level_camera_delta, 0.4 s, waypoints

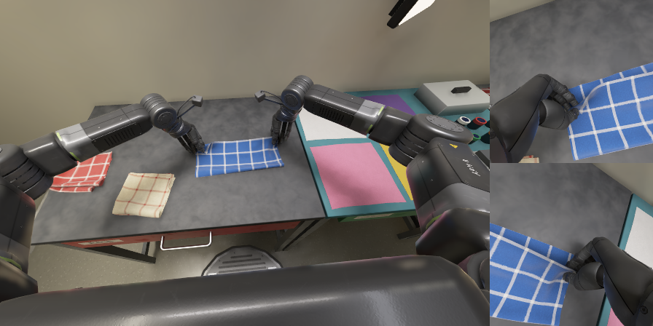R 112 540 455, -13 90 -42, 4 43 90, 0, tips 16 40 125, 22 51 126, 5 47 125, -13 47 122, -28 49 110. L -157 538 411, 41 86 -32, 23 -43 -87, 0, tips 16 -42 123, 21 -58 125, 4 -58 125, -13 -52 122, -27 -55 109. Base. Head -5 56. Camera 1412, 0 84 55, 100 0 0

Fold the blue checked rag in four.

R500501503t501516494i498489496m500496498r500500500l500500500 L500501503500500500499t500490496i499508497m501503498r500500500l500500500 B500500500 E501500
